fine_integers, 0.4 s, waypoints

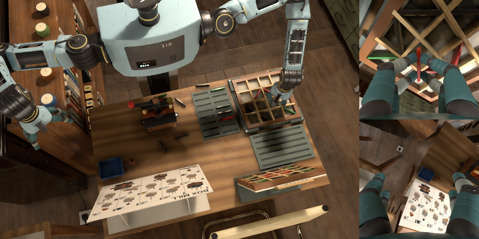R 285 -393 353, 0 0 -100, -50 87 0, 112, tips 19 -66 131, 19 66 131, -19 66 131, -19 -66 131. L 244 487 51, -5 6 -100, -72 -70 -1, 0, tips 18 7 130, 19 -9 131, -19 -8 130, -19 8 130. Base. Camera 686 -37 1232, -35 6 -93, 23 97 -2
28547,-39335,35326,8078,-30356,6,11170,1858,-6587,13115,1857,6571,13121,-1857,6571,13121,-1857,-6575,13119,24450,48706,5142,-28555,12082,1087,0,1818,724,12985,1857,-870,13071,-1857,-842,13009,-1857,762,12992,0,0,0

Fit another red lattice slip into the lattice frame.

28580,-39426,35290,8077,-30358,1,11170,1858,-6583,13117,1857,6567,13123,-1857,6567,13122,-1857,-6567,13123,24467,48487,4960,-28553,12087,1081,6,1818,-2082,11183,1857,3374,9501,-1857,3080,9659,-1857,-3138,9661,34,-17,-1
